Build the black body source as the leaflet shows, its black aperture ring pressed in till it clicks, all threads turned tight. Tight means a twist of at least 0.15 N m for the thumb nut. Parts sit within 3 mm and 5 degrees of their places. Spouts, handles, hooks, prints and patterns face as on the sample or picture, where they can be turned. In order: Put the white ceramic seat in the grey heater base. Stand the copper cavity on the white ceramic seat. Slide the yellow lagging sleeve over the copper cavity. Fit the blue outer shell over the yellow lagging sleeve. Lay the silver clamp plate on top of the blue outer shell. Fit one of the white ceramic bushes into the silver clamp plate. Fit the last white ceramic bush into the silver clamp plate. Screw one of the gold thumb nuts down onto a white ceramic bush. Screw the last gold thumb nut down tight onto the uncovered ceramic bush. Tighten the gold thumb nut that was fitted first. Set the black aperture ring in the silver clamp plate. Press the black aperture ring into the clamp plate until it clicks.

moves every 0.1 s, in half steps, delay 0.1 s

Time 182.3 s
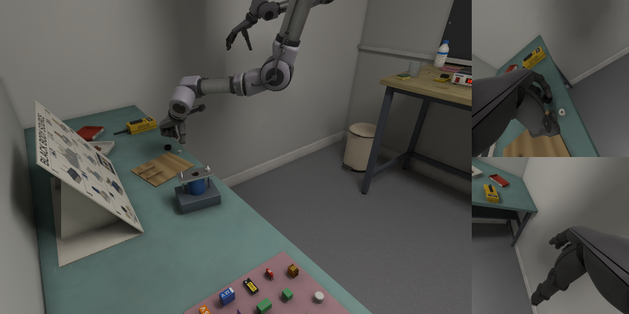C530 R501565642500600500403500525096t515488623i526605624m505606625r484606622l460602603e606504645 L439627500501600500564500423016t516476609i523432610m505457574r489460566l473462560e529554471

hold
L500500500500498500500
hold
L500500500
hold
hold
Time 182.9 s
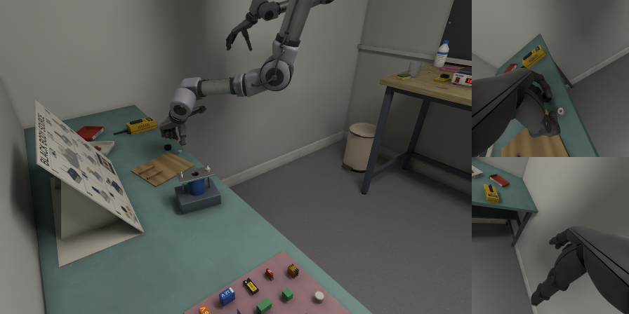C530 R501565642500600500403500525096t515488623i526605624m505606625r484606622l460602603e606504645 L439628500500600500565500424016t516476609i523432610m505457574r489460566l473462560e529554472

L500516500i500501500
L500534500t500496498i499504498m500500499r500499499l500500499
L500542500t500499500i500501500m500499500r500499500l500500499
L500542500t500498499i500502499m500500499
L500532500t501493498i500506498m500500497r500500498l500500498
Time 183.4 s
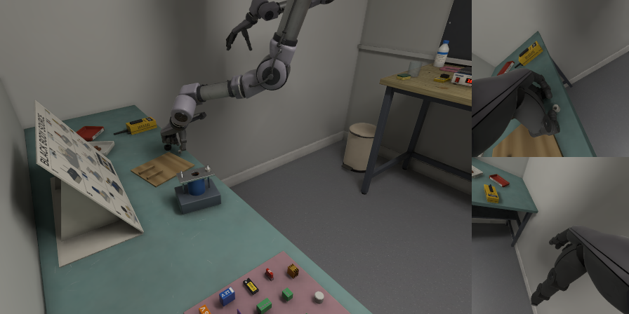C530 R501565642500600500403500525096t515488623i526605624m505606625r484606622l460602603e606504645 L439635500501600500565500424014t516474608i523434609m505456574r489460565l473462559e526554472

L500524500t500501500i500500501m500501500r500501501l500500501
L500514500t499502501m500500501
Lm500500502
Lt500501501
hold
hold
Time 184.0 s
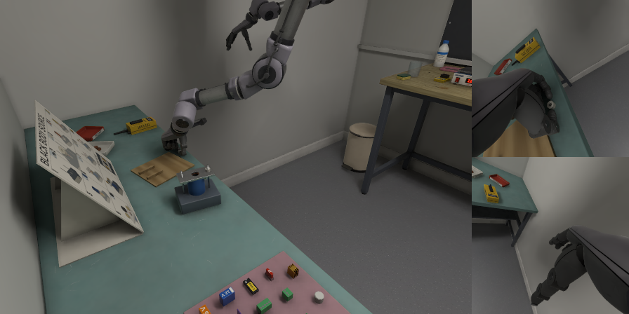C530 R501565642500600500403500525096t515488623i526605624m505606625r484606622l460602603e606504645 L439639500500600500565500424013t515473609i523434610m505457574r489460566l473462560e523553472

hold
L501500502
L499500503
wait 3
Lt500497500i500502500
Lt500494500i500505500
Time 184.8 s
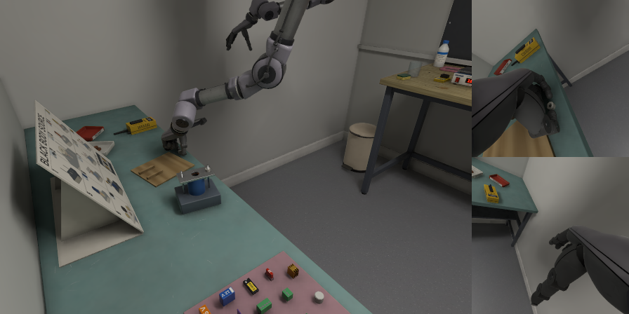C530 R501565642500600500403500525096t515488623i526605624m505606625r484606622l460602603e606504645 L439639500500600500565500424013t516473609i523434610m505457574r489460566l473462560e523553472

Li500505500
Li500505500
Li500505500
Lt500499500i500505500
Lt500502499i500501499
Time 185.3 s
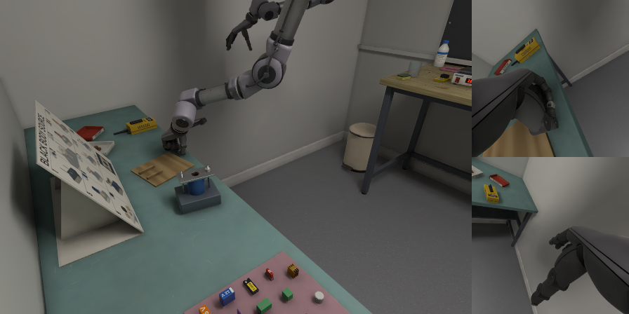C530 R501565642500600500403500525096t515488623i526605624m505606625r484606622l460602603e606504645 L439639500500600500565500424004t515468609i522442610m505457574r489460566l473462560e523553472

Lt500499498i500502498m500500499r500499499l500500499
Lt501496497i500504497m500500497r500500497l500500497
Lt501495498
L500496500t501495499i500504499m500500497r500500497l500500497
L501482497m500500497r500500497l500500498
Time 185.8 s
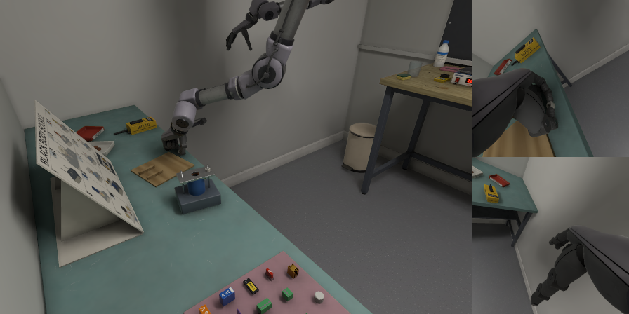C530 R501565642500600500403500525096t515488623i526605624m505606625r484606622l460602603e606504645 L439639500500600500565500424002t516467607i522443609m505456571r489460563l473462557e523553472

L504468489500498500500m500500497r500500497l500500498
L509460463500490500500t501495499i500505498m500500497r500500497l500500498
L515460433500482500500m500500497r500499497l500499498
L520460411500478500500
L523458403500476500500i500506497m500500497r500499498l500499498
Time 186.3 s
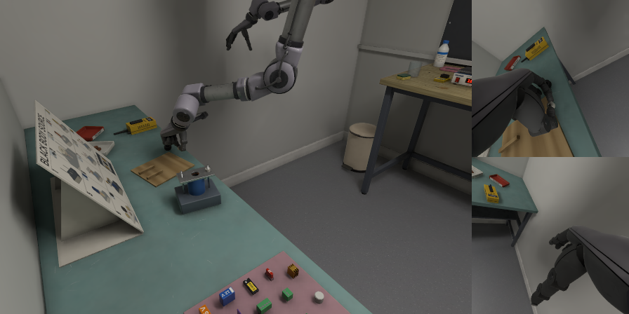C530 R501565642500600500403500525096t515488623i526605624m505606625r484606622l460602603e606504645 L442629488500600500573500431002t515467608i522443610m505456566r488459558l473462553e534556463

L523458399500474500500
L522462401500474500500
L523460399500474500500m500499498r500499499l500499499
L522460401500474500500
L524460400500474500500
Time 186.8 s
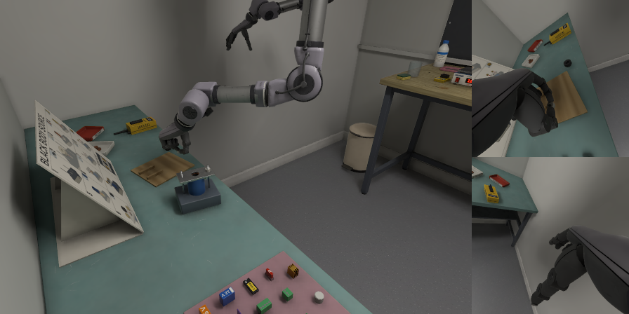C530 R501565642500600500403500525096t515488623i526605624m505606625r484606622l460602603e606504645 L448618461500600500587500451002t515467608i522443610m505456563r488458557l472460551e547554441

L523462403500474500500
L523462403500474500500
L522460401500474500500
L522460401500474500500
L523462403500474500500
